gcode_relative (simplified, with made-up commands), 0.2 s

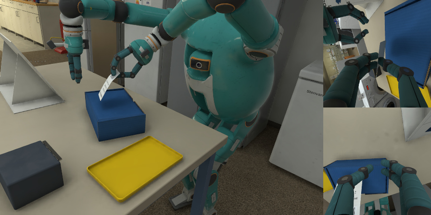R 621 -82 156, 1 -3 -100, -8 -100 3, 17, tips 0 -17 145, 12 17 146, -12 16 146. L 512 16 192, 78 -13 -61, -59 17 -79, 0, tips 0 9 144, 12 -4 145, -12 -4 145. Base. Camera 767 733 443, -48 -76 -45, -86 50 7

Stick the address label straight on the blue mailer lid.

T1 G91 G1 X0.0 Y0.0 Z0.0 A0.0 B0.0 C0.0 S16.2
T2 G91 G1 X4.4 Y-25.0 Z-13.2 A-2.6 B-4.8 C4.6 S0.0
